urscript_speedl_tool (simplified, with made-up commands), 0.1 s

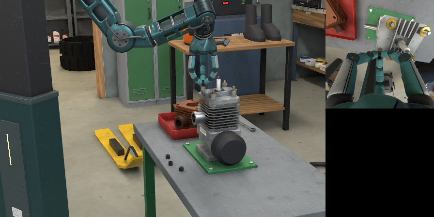R 124 404 1600, 0 100 0, -5 0 -100, 9, tips 0 -13 150, 11 6 150, -11 6 151. Base. Camera 664, -1 30 95, 100 3 0

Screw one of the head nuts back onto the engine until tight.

speedl(in_tool([-0.001, 0.001, 0.003, 0.00, 0.00, 0.00]), a=5)
rq_move(255)
set_thumb([0.000, -0.010, 0.005])
set_index([0.000, 0.000, 0.000])
set_middle([0.000, 0.000, 0.000])
set_base([0.000, 0.000, 0.00])
